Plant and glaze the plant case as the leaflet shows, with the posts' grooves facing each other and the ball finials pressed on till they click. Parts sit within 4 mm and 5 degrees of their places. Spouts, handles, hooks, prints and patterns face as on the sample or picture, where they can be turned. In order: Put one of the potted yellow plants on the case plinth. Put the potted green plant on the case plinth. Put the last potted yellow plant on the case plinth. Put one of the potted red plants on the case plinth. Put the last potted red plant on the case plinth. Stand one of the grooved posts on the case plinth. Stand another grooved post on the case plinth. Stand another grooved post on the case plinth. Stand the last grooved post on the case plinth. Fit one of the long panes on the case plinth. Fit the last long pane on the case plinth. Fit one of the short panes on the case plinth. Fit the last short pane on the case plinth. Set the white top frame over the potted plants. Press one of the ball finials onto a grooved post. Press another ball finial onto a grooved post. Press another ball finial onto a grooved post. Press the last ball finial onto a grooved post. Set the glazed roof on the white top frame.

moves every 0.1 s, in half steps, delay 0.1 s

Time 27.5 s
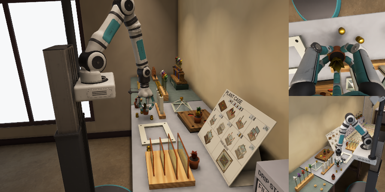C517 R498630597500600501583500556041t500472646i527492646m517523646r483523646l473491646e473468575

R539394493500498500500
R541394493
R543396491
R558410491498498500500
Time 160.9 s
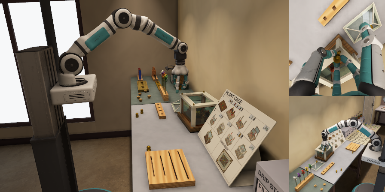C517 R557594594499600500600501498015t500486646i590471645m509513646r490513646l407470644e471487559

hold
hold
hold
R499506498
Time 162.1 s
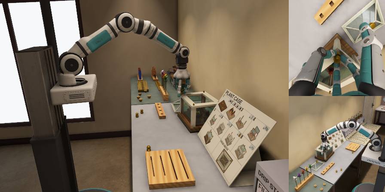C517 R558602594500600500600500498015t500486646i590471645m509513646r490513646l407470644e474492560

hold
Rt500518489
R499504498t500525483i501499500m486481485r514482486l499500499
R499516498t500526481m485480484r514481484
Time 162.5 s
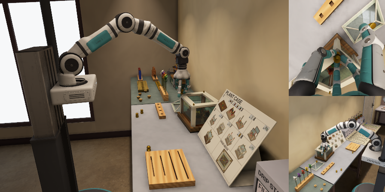C517 R558602594500600500600500498015t500485646i589472645m509513646r490513646l407470644e474492560

R499524498r515480484l500500499
R497534497t500529478m483477481r516478482l502500501
R497538497t500532475m482475478r518476479l503501501
Rt500534471m480473475r520474476l504501502
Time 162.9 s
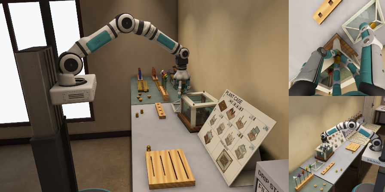C517 R559603594501600500600499498014t500486645i590471645m509513646r490513645l407470643e475493561

hold
hold
R495516497
R495504497t500527480m485479483r516480483
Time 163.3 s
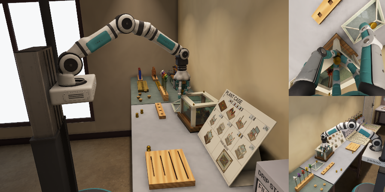C517 R559604594501600500600499498013t500487645i590471645m509512645r489512645l411471645e475493561

R495500497t500510494m494492495r506493495
Rt500499500m500499500r500499500
Rm500500499r499500500
Rm500500499
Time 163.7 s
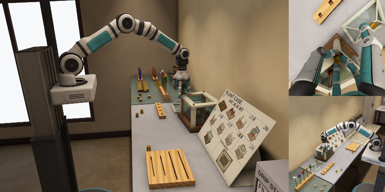C517 R559604594500600500600500498017t500485646i590471645m510513646r489513646l411471645e475493561

Rt500500499m500500499r500501499
Rt500498499m501502500r499502500
Rt500494500i508498496m503504500r497505500l492497496
Rt500493501i513496492m504506501r497507501l487496492
Ri513496492m504506502r497508502l487496492
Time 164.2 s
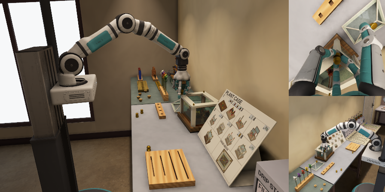C517 R558604594500600500600500498021t500482645i591470645m511515645r488514645l410470645e475493561

R499494498i512496492m504506502r497507502l487496491
R499474498t500499501i511496491m503505502r498506502l488496491
R496446499i509497493r499503501l491497493
R485418503m499499500r501498500l494498495
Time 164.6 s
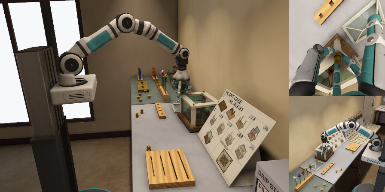C517 R558603594500600500600500498033t500477646i605466636m514520646r485521646l395466636e474492560

R468406507t500502500i504499497r501498500
R441422515t500501500r501498500
R418454524t500507497i499500501m497495498r503496498l501500500
R409498530t500501500i500500499m500499500r501498500l500500499
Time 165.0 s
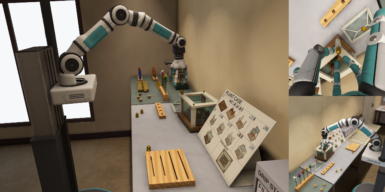C517 R552585596500600500600500498032t500478647i613463629m514520647r486521647l387463629e466480559

R411534529t500502499i501500499m499499499r501498499l500500499
R416556526t500506497i499500501m497495497r503495497l502501502
R418564524t500499500i502499498m500501500r499500500l499500500
R418568524t500496501i503499497m500500501r500500501
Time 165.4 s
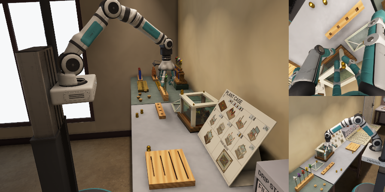C517 R533590603500600500600500498025t500482645i610464632m513517645r487518645l388464630e457473561

R418568524m501502502
R420568525
R420568525t500499501
R420568525
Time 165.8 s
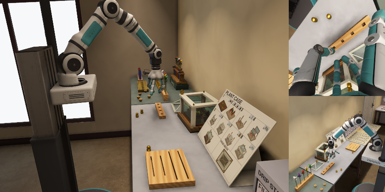C517 R516605609500600500600500498028t500478646i611464631m513518646r487518646l387463629e454473566

R420570525
R423570523
R430568521
R443556516
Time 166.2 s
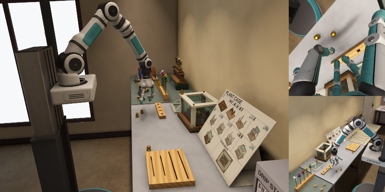C517 R501619614500600500600500498028t500478647i611464631m513518646r487518646l387463629e452477574

R460540511
R478520505
hold
hold
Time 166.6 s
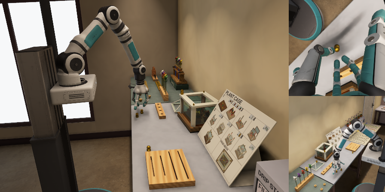C517 R490631618500600500600500498028t500478647i611464631m513518646r487518646l387463629e452481580

hold
hold
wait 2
R501496496
hold
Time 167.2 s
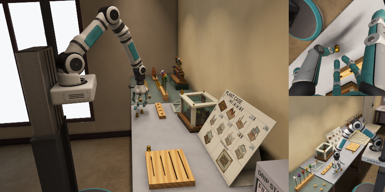C517 R490630618500600500600500498028t500478647i611464631m513518646r487518646l387463629e452481580

R499498498
hold
R499502498
R499516498
R496532499
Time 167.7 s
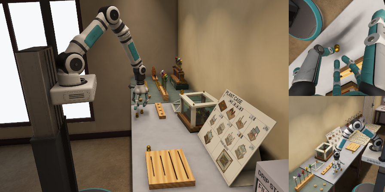C517 R490631618500600500600500498028t500478647i611464631m513518646r487518646l387463629e452481580

R496544499
R499548498
R499538498
R499526498t500502500m500499500r501499500
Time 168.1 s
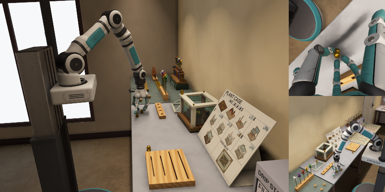C517 R490640618500600500600500498028t500478647i611464631m513518646r487518646l387463629e456487583

R499512498t500505500m498496500r503496500
Rt500505500
Rm497497500
Rt500506497i501500499m497496498r503496498l501500501
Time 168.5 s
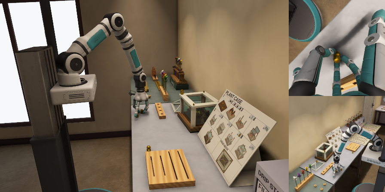C517 R490643618500600500600500498022t500482647i611464631m512515646r489515647l387463629e457490585

Rt500511494i497501502m494493495r506492495l504501504
R499494498t500510495i494502505l507502506
R499472498i493502505l507502506
R501446494t500512494i496501503m494492495r506491494l506502505
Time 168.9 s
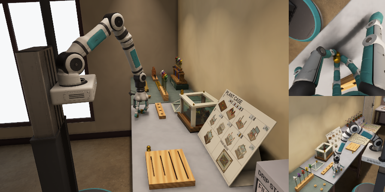C517 R490643618500600500600500498016t500485645i606466635m510513645r490514646l391464632e457490584

R512422482t500519488m490486490r510485489l506502505
R528412469t500522485i501500499m488483488r512483487l506502504
R546422453t500523484i501500499m487483487r513482486l504501503
R559440440i501500499
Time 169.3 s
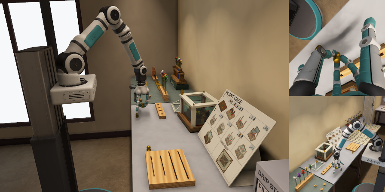C517 R493629614500600500600500498015t500486645i599468641m510513645r491513645l398467638e453479577

R565454431l503501502
R568460429i503499498l501501501
R568462429
R570462430
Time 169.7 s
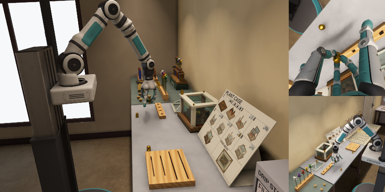C517 R507618601500600500600500498015t500486645i596469643m509513645r491513645l401468641e455474566

R570462428
R570462428
R568466427
R570468428
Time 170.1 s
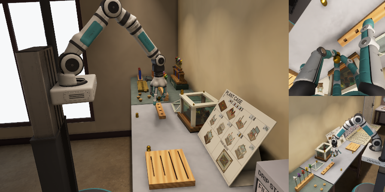C517 R522610586500600500600500498015t500486645i597468642m509513645r491513645l400468640e459473557

R570470426
R570470426
R570472426
R572472426
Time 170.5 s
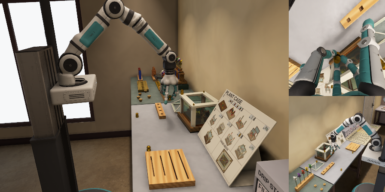C517 R538604570500600500600500498015t500486645i597468642m509513645r491513645l400468640e463475549

R572470426
R570470428
R568470427
R565474431
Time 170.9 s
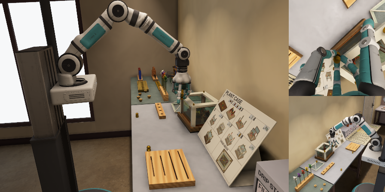C517 R554598555500600500600500498015t500486645i597468642m509513645r491513645l400468640e469479542

R554478445
R538484460
R517490479
R502496492
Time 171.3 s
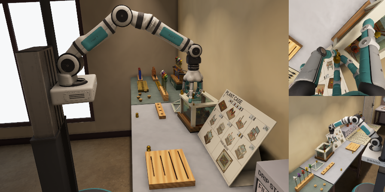C517 R566593543500600500600500498015t500486645i598468642m509513645r491513645l400468640e475485537

R498496500
hold
R498500500
R498512500
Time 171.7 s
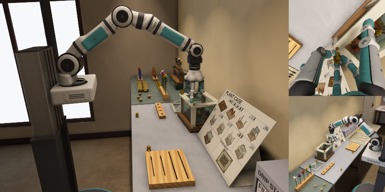C517 R566593542500600500600500498015t500486645i598468642m509513645r491513645l400468640e475485537

R496526499
R496530499
R496528499
R496522499
